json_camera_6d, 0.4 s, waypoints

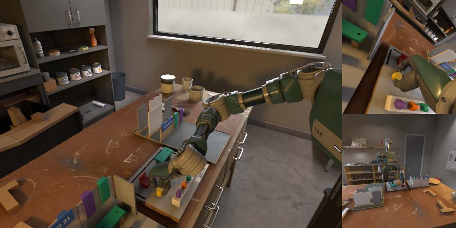R -39 273 740, -3 87 49, -77 -34 54, 19, tips 15 31 124, 24 64 125, 7 64 125, -10 42 56, -22 42 51. Base. Camera 656, 2 -87 -49
{"arm": {"position": [-0.039, 0.273, 0.740], "rotation": [-0.640, 0.360, -0.679, -0.768, -0.339, 0.544], "gripper": 0.019, "thumb": [0.015, 0.031, 0.124], "index": [0.024, 0.064, 0.125], "middle": [0.007, 0.064, 0.125], "ring": [-0.010, 0.042, 0.056], "little": [-0.022, 0.042, 0.051]}, "base": [0.000, 0.000, 0.000]}

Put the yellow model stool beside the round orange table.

{"arm": {"position": [-0.039, 0.282, 0.744], "rotation": [-0.639, 0.360, -0.679, -0.768, -0.338, 0.544], "gripper": 0.004, "thumb": [0.016, 0.042, 0.120], "index": [0.023, 0.057, 0.124], "middle": [0.006, 0.059, 0.123], "ring": [-0.010, 0.042, 0.057], "little": [-0.022, 0.042, 0.051]}, "base": [0.000, 0.000, 0.000]}
